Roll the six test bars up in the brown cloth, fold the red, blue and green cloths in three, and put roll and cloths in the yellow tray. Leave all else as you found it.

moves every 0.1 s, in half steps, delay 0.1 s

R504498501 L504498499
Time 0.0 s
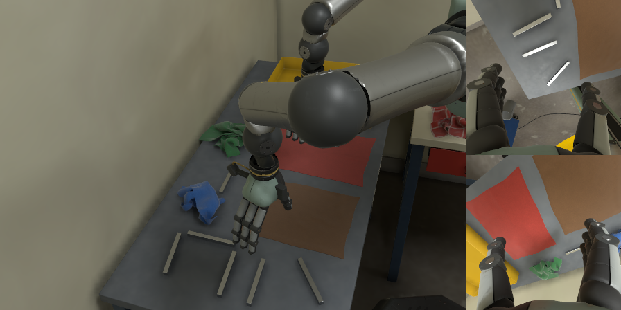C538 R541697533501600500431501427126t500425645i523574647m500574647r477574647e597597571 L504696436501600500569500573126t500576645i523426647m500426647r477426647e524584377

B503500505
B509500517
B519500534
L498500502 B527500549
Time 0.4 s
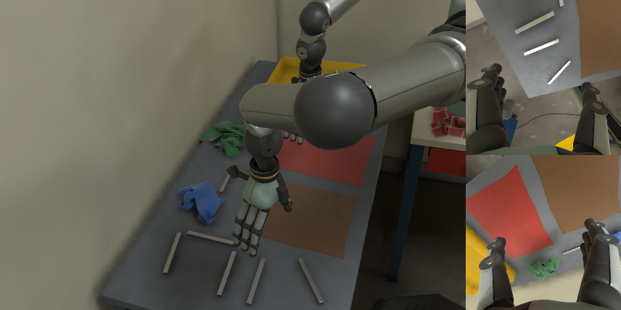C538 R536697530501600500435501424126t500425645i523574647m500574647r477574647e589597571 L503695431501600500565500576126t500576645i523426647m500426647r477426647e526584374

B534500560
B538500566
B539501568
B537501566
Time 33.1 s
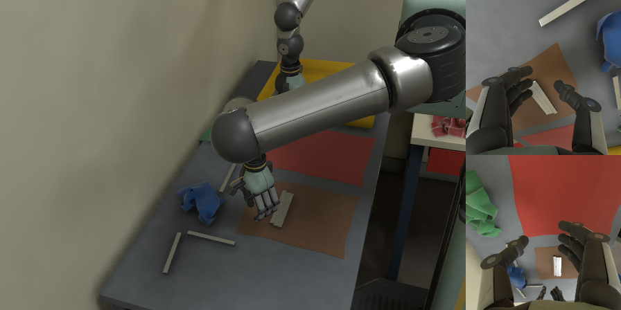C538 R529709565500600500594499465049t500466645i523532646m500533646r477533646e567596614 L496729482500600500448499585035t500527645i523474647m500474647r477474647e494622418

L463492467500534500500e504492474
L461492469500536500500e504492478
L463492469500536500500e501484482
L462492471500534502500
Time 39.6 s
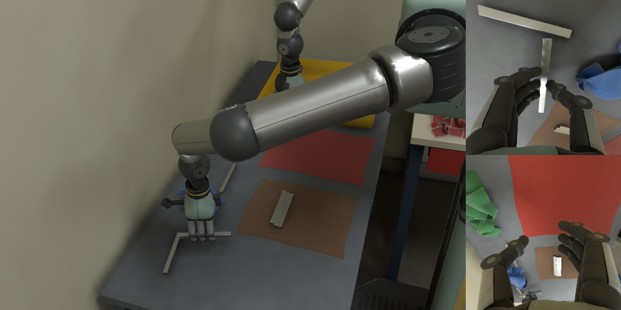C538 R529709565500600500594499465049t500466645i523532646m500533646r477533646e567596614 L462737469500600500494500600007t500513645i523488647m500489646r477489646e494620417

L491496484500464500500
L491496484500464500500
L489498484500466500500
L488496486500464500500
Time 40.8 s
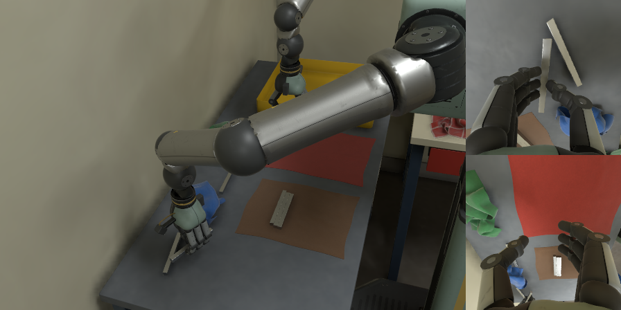C538 R529709565500600500594499465049t500466645i523532646m500533646r477533646e567596614 L455737462500600500426500567007t500513645i523488647m500489646r477489646e495625414

L494500501502466500500
L494500501500466500500
L492502499500464500500
L492502501500464502500
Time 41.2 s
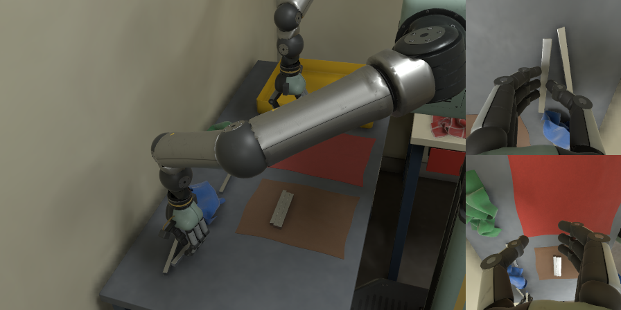C538 R529709565500600500594499465049t500466645i523532646m500533646r477533646e567596614 L453738462500600500411500545007t500513645i523488647m500489646r477489646e496627415

L492502499500464502500
L494510499500466500500
L494518497500470500500t500485493i500510496r500509497
L498526500500482500500
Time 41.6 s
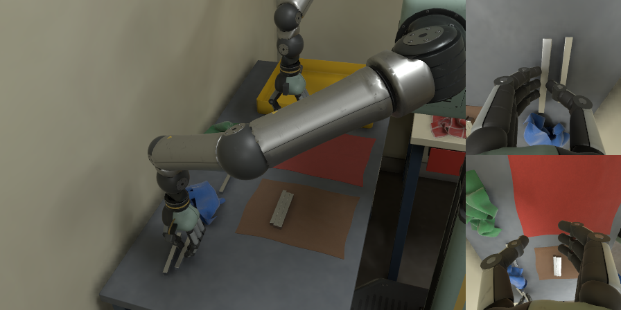C538 R529709565500600500594499465049t500466645i523532646m500533646r477533646e567596614 L451740462500600500402500522007t500513645i523489647m500489646r477489646e496630417

L500532500
L502522500
hold
hold
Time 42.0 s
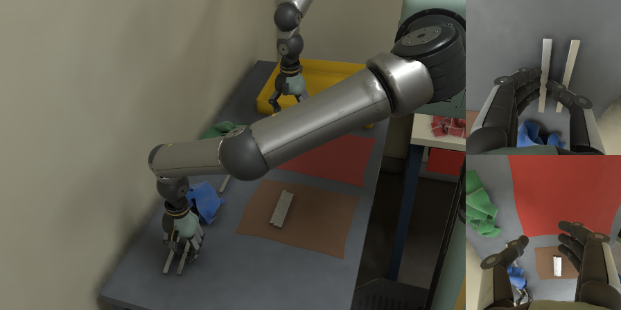C538 R529709565500600500594499465049t500466645i523532646m500533646r477533646e567596614 L450745462500600500402500519007t500513644i523489647m500489646r477489647e497633419

hold
hold
Lt500488495i500507497m500507497r500507497
Lt500496498i500503499m500502499r500502499
Lt500501500i500499500m500499500r500499500
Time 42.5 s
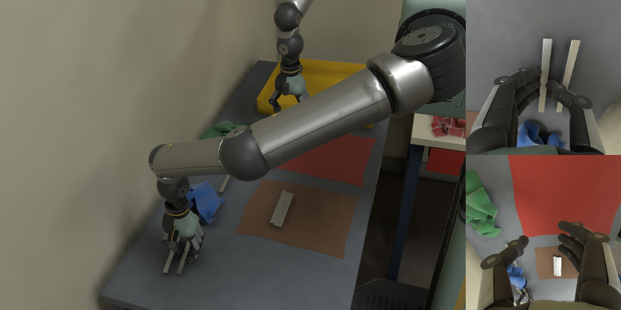C538 R529709565500600500594499465049t500466645i523532646m500533646r477533646e567596614 L450745462500600500402500519008t500514645i523488647m500488646r477488647e497633419

hold
Li500499500m500499500r500499500
Lt500501500i500499500m500499500r500499500
Lt500503500i500497500m500497500r500497500
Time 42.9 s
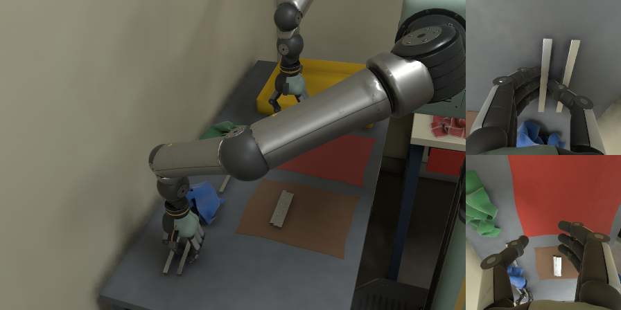C538 R529709565500600500594499465049t500466645i523532646m500533646r477533646e567596614 L450745462500600500402500519011t500515645i523487647m500487647r477487647e497633419

Lt500506500i500495500m500495500r500495500
hold
Lt500503500
hold
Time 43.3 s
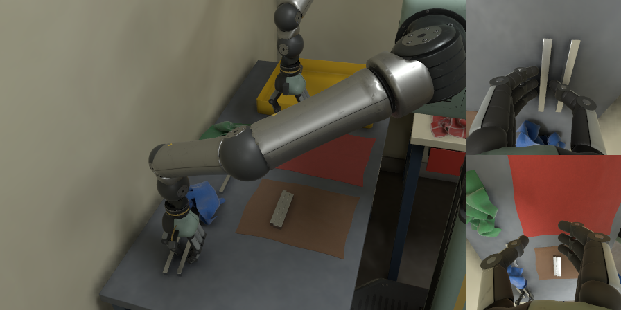C538 R529709565500600500594499465049t500466645i523532646m500533646r477533646e567596614 L450745462500600500402500519021t500520645i523482647m500482647r477482647e497633419

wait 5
L502480498t500503500i500497500m500497500r500497500
L504460501t500506500i500493500m500493500r500493500e493474491
L513440508t500506500
L525430518
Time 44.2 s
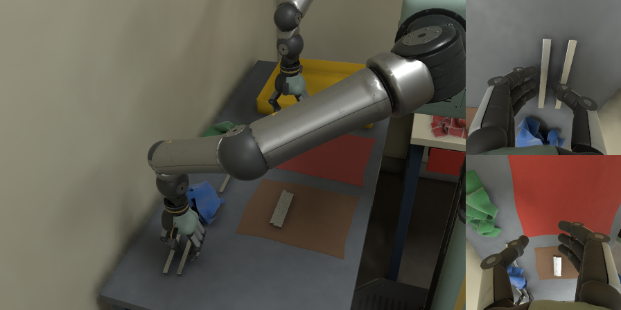C538 R529709565500600500594499465049t500466645i523532646m500533646r477533646e567596614 L451740462500600500402500519028t500523645i523478647m500478647r477478647e496628416

L543440534500502500500
L557456546500504500500
L564464553500506500500
L564464555
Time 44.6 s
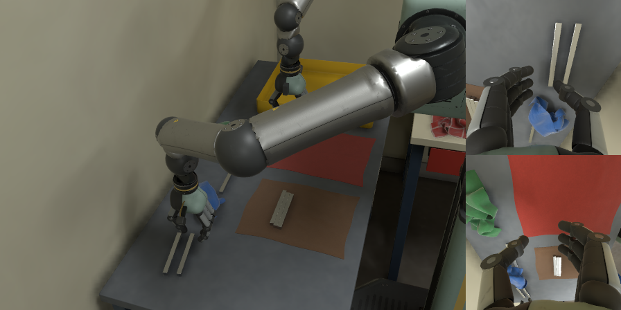C538 R529709565500600500594499465049t500466645i523532646m500533646r477533646e567596614 L460728470499600500402499521034t500526645i523475647m500475647r477475647e495624413

L563464557500504498500
L561468559500506498500e486476536
L551480568e485480552
L540490576500502500500e489496565
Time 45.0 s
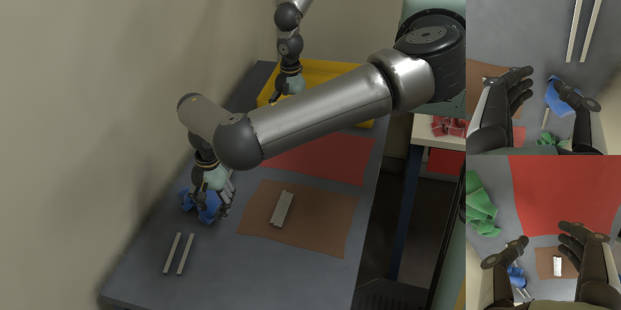C538 R529709565500600500594499465049t500466645i523532646m500533646r477533646e567596614 L474721485500600500403500524034t500526645i523475647m500475647r477475647e493621419

L537498583500502500500e488490581
L532500585500504500500e492490586
L531498582
L533498583500502500500
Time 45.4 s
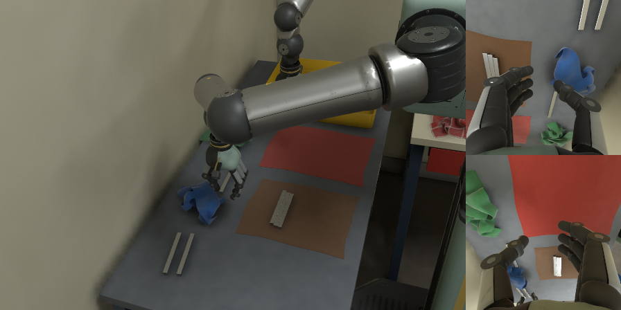C538 R529710566500600500594499465049t500466645i523532646m500533646r477533646e567596614 L480721500500600500404500526034t500526645i523475647m500475647r477475647e492620436

L529500582500502500500
L520508583500502500500
L499522577500502500500
L482534572
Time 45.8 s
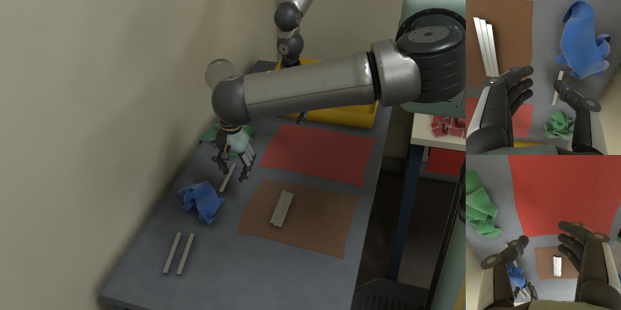C538 R529709565500600500594500465049t500466645i523532646m500533646r477533646e567596614 L485723519500600500404500528034t500526645i523475647m500475647r477475647e495623454

L472540570502504500500
L470540568
L477532553
L483520538
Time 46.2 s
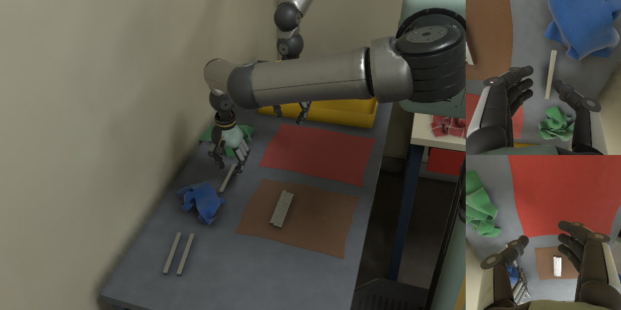C538 R529710566500600500594499465049t500466645i523532646m500533646r477533646e567596614 L479731534501600500405501530034t500526645i523475647m500475647r477475647e504627474

L491510517
hold
hold
hold
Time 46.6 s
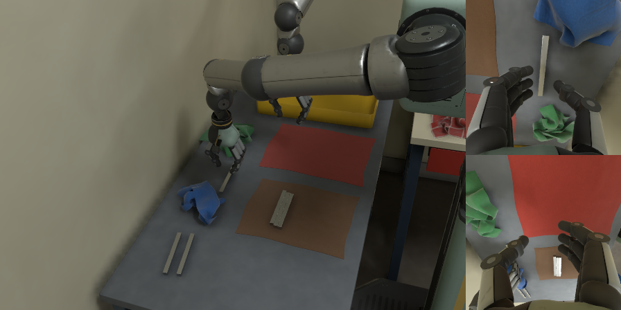C538 R529709566500600499594500465049t500466645i523532646m500533646r477533646e567596614 L477734538500600500404500530034t500526645i523475647m500475647r477475647e507628478

hold
hold
hold
L503496496
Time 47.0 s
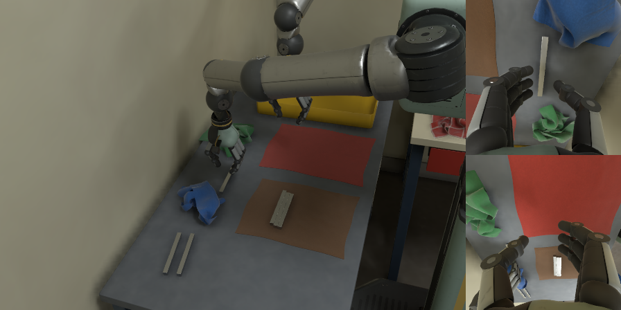C538 R529709566500600499594499465049t500466645i523532646m500533646r477533646e567596614 L477734538500600500404500530034t500526645i523475647m500475647r477475647e507628478

L503496494
hold
hold
hold
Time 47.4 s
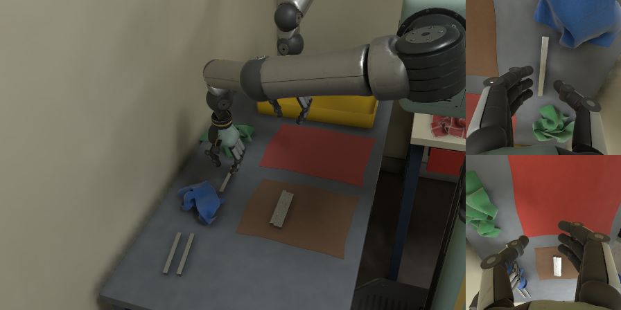C538 R529709566500600499594499465049t500466645i523532646m500533646r477533646e567596614 L477733538500600500404500530034t500526645i523475647m500475647r477475647e506628478

L503508496500502500500
L503522494
L503536494
L503544494
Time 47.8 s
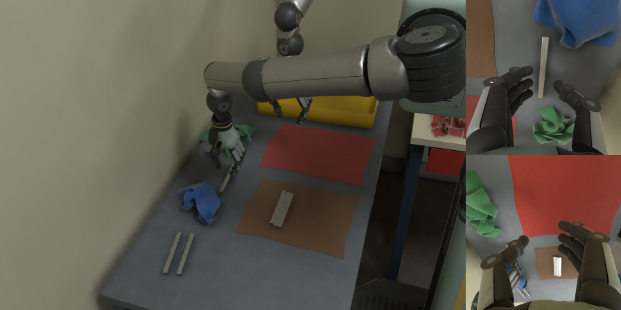C538 R529709566500600499594499465049t500466645i523532646m500533646r477533646e567596614 L477738537500600500405500530034t500526645i523475647m500475647r477475647e509631480

L505540495
L503528494
L503514494500502502500
hold
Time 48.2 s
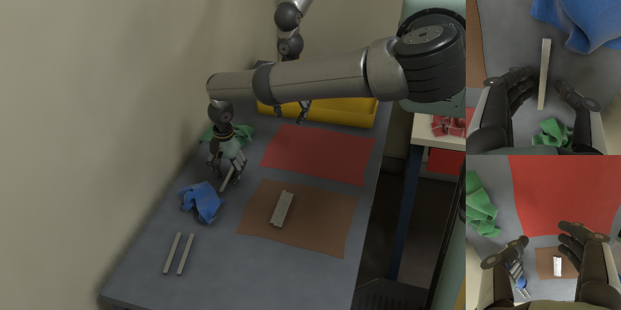C538 R529709566500600499594499465049t500466645i523532646m500533646r477533646e567596614 L477745537500600500405500530034t500526645i523475647m500475647r477475647e514635484

hold
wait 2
Lt500498500i500502500m500502500r500502500
Lt500495500i500506500m500505500r500505500
hold
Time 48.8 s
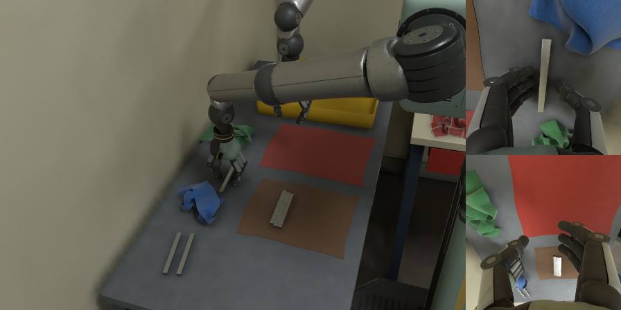C538 R529709566500600499594499465049t500466645i523532646m500533646r477533646e567596614 L477745537500600500405500531031t500525645i523477647m500476647r477477647e514635484

Lt500495500i500506500m500505500r500505500
Lt500495500i500506500m500505500r500505500
Lt500495500i500506500m500505500r500505500
Lt500495500i500506500m500505500r500505500
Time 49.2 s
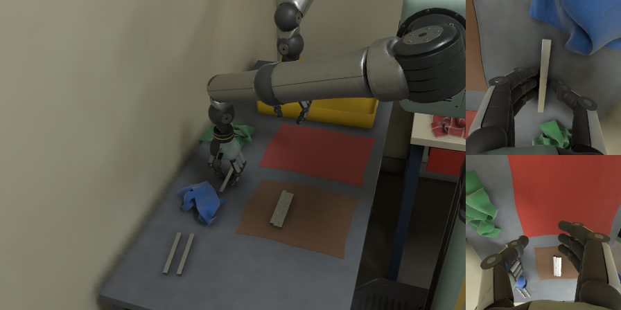C538 R529709566500600499594499465049t500466645i523532646m500533646r477533646e567596614 L477745537500600500405500531019t500519645i523484647m500482647r477482647e514635484

Lt500495500i500506500m500505500r500505500
Lt500495500i500506500m500505500r500505500
Lt500495500i500506500m500505500r500505500
Lt500499500i500501500m500505500r500505500
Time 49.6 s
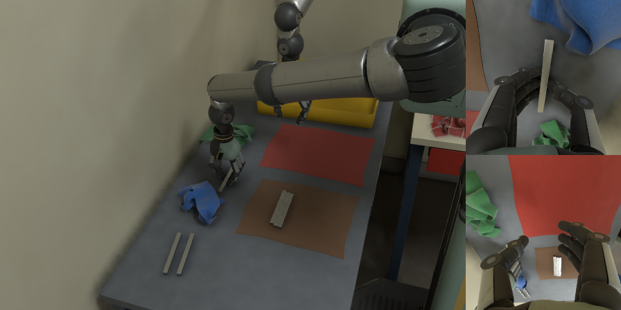C538 R529709566500600499594499465049t500466645i523532646m500533646r477533646e567596614 L477745537499600500405500531010t500515645i523489647m500488647r477487647e514635484

Lm500506500r500501500
Lt500495498i500504499m500502499r500502499
Lt500488495i500507497m500504497r500505497
Lt500482492i500510496m500507496r500508496
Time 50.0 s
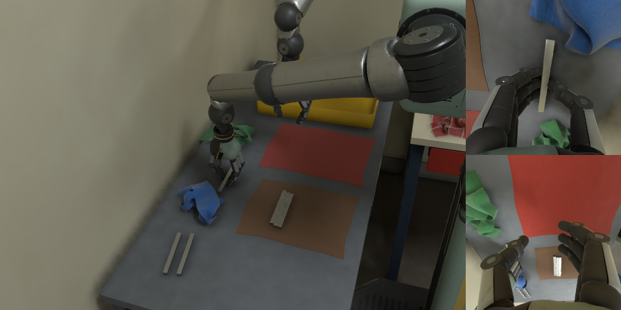C538 R529709566500600499594499465049t500466645i523532646m500533646r477533646e567596614 L477745537499600500405500531008t500515645i523490647m500489647r477489647e514635484

Lt500481492i500510496m500508497r500509497
Lm500508497r500509497
Lt500483492
hold
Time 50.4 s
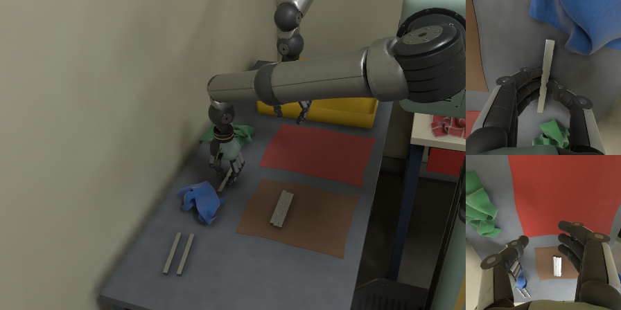C538 R529709566500600499594499465049t500466645i523532646m500533646r477533646e567596614 L477745537499600500405500531007t500514645i523490647m500489647r477488647e514635484

hold
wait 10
L505480493
L512460490
L524448476
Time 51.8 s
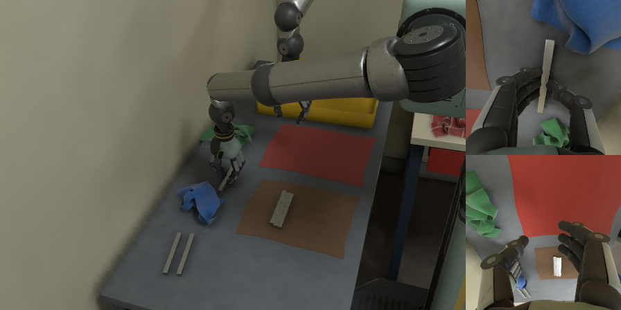C538 R529710566500600499594499465049t500466645i523532646m500533646r477533646e567596614 L478741536499600500405499531007t500514645i523490647m500489647r477488647e509633479

L539446460
L549450448500498500500
L557456441500498498500
L544468432500498498500
